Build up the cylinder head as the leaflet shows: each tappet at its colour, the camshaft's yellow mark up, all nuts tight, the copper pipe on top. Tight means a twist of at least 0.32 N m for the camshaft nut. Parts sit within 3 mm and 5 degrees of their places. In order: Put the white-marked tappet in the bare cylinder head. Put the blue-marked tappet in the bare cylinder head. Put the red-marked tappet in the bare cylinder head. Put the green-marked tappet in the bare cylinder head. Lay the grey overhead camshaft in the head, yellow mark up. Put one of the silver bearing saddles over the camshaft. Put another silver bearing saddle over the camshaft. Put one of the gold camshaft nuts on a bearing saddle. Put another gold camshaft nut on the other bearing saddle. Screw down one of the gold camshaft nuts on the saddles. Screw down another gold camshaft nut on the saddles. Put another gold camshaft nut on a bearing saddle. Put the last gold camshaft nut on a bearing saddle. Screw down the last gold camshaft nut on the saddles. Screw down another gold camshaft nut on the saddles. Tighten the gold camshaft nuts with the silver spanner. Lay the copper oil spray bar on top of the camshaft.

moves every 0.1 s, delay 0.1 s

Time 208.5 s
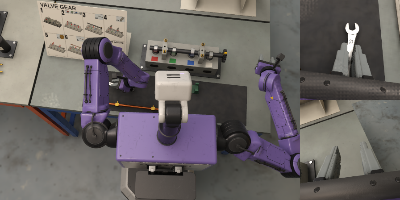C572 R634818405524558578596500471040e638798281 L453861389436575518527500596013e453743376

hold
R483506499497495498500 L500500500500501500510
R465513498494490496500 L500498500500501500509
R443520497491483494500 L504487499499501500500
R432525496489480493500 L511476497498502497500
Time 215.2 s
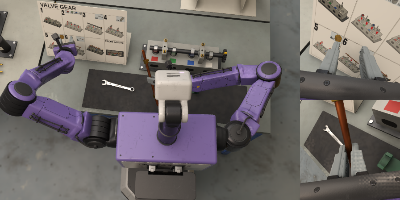C572 R504828390436556552576544547011e619778361 L402818428482557580598500522040e395729326

R533472539504536535500
R534472539504536535500
R535472538504536535500
R536472538505536535500
R538472538505536536500
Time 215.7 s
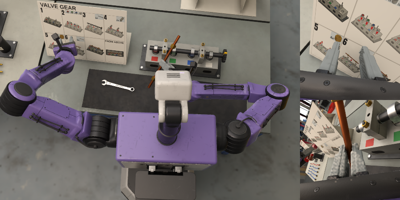C572 R517817404449524583563576516011e628795347 L402818428482557580598500522040e395729326

R538473537505536536500
R539476535504536535500
R537481532503534533500
R535488529503531531500
R530499525503527527500
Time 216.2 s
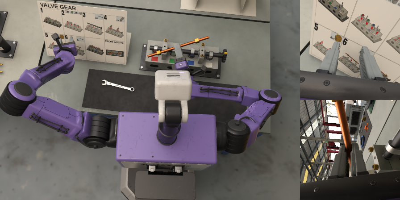C572 R535807419494501600516599500011e622805347 L402818428482557580598500522040e395729326

R524511520502523522500
R515524513501515514500e483520501
R507531506500508507500e488517497
R502533502500503502500
R500530500
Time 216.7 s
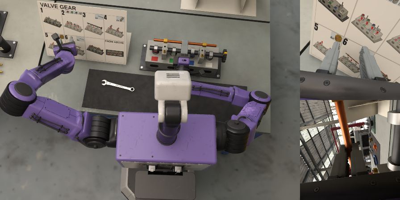C572 R541816424512500599500600500011e615812347 L402818429482557580598500522040e395729326

R500520500
hold
hold
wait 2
R500500499500499500500
R500500499500498500500
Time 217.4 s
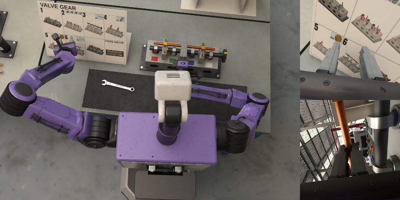C572 R541821424512500599500600500011e615813347 L402818428482557580598500522040e395729326

R500501498499497500500
R500503499
R500505499
R500506500
R500507500
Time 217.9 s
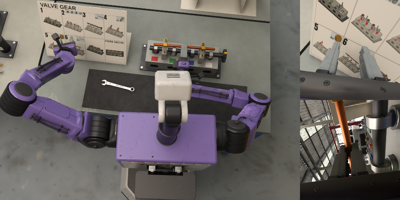C572 R541823423509501600500600499011e616813346 L402818428482557580598500522040e395729326

R499506500
R500507499
R500508500
R500509500499500498500
R500499500499500498500
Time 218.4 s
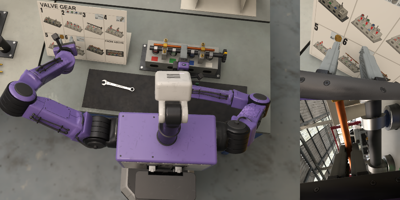C572 R541824423509499600497600501011e615813346 L402818428482557580598500522040e395729326

hold
hold
hold
R500500500
hold
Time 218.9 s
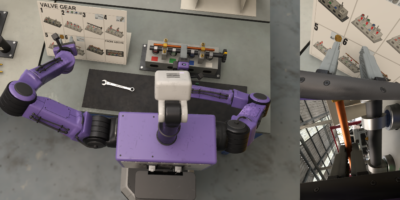C572 R540823423509500600499600500011e616813346 L402818428482557580598500522040e395729326

R500501500499500498500
R500501501499500497500
R499502501
hold
R498503500
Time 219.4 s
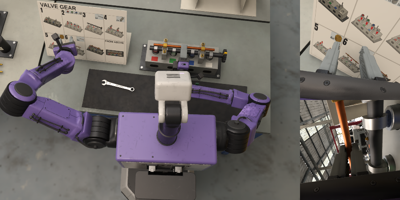C572 R540823424509500600500600500011e616813347 L402818428482557580598500522040e395729326

R498503499
hold
R500503498
hold
R501503498
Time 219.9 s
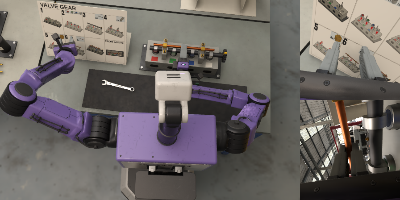C572 R540823423510500600500600500011e615813346 L402818428482557580598500522040e395729326

R502503499
R502503500
R501503501
R500502502
hold
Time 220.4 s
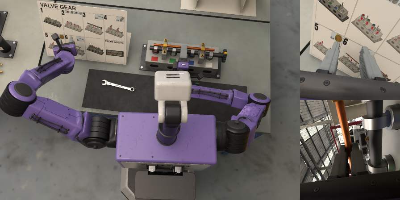C572 R540823423509500600499600500011e616813346 L402818428482557580598500522040e395729326

R500503500
R500504500
R500505500
R500507500
R500509500
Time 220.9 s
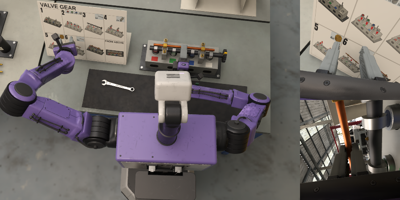C572 R540823423509500600499600500011e616813346 L402818428482557580598500522040e395729326

R500509500
hold
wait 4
R499505500
R500504501
hold
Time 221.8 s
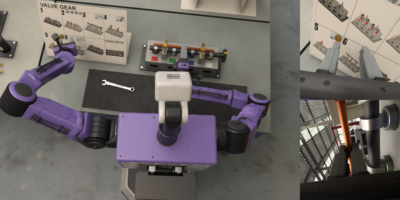C572 R541824423509499600498600501012e615813346 L402818428482557580598500522040e395729326

R500504499
R499504499
R499504499
hold
R498503500
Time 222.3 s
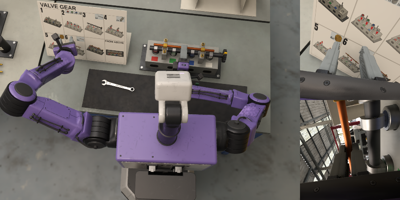C572 R541824423509499600499600501012e615813346 L402818428482557580598500522040e395729326

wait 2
R499504501
hold
R500503502
R500503501
R501503501
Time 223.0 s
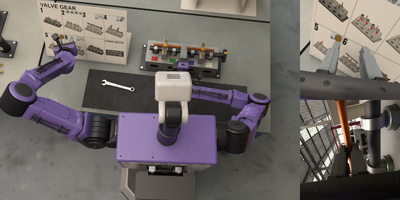C572 R540824424509500600499600500012e615813347 L402818428482557580598500522040e395729326

R502504501
R502504500
R502503499
R503503498
hold
R502504498
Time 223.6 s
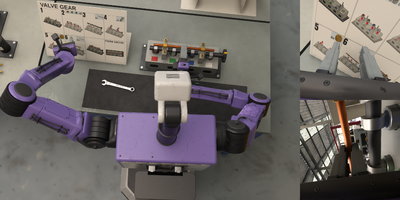C572 R541824423509500600499600500011e616812346 L401818428482557580598500522040e395729326

R501504498
hold
R500504497
R499504497
R498504498
R497503498
hold
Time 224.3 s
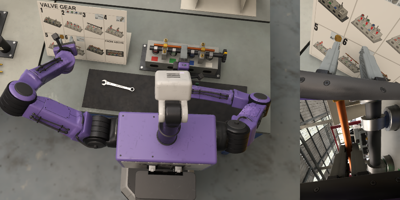C572 R541824423509499600499600501011e616813346 L402818429482557580598500522040e395729326

R496504498
R496504499
R496504500
R497503500
R497503501
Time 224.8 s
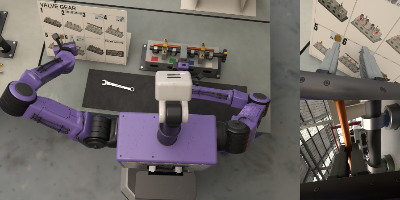C572 R540824423509499600499600501011e615813347 L402818428482557580598500522040e395729326

R497503502
R497503503
R498503503
R499503504
hold
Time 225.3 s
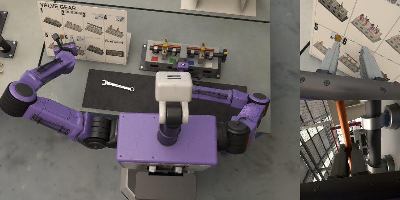C572 R540824423510500600499600500011e615813347 L402818428482557580598500522040e395729326

R500503504
R501503504
R502503503
R503503503
R503503502
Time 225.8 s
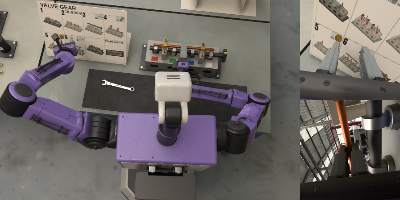C572 R540824424509500600499600500011e616812347 L401818428482557580598500522040e395729326

R504503501
R505503500
R505503499
R504503498
hold
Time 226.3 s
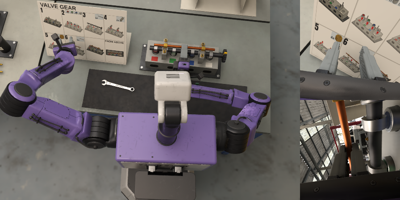C572 R541824424509500600499600500011e616812346 L401818428482557580598500522040e395729326

R503503497
R503503495
R503503494
hold
R502504496
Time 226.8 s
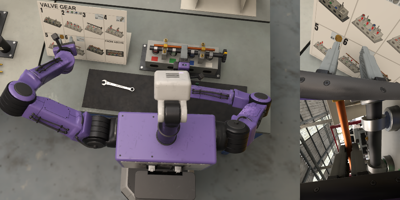C572 R541824423508500600499600500011e617812346 L401819429482557580598500522040e395729326

R501503496
hold
R500504496
R499504496
R497504497
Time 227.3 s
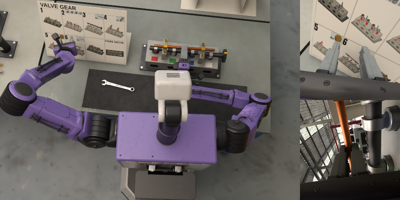C572 R541824423508499600499600501011e617812346 L402818429482557580598500522040e395729326

hold
R496503498
R495503498
R494503499
R495504500
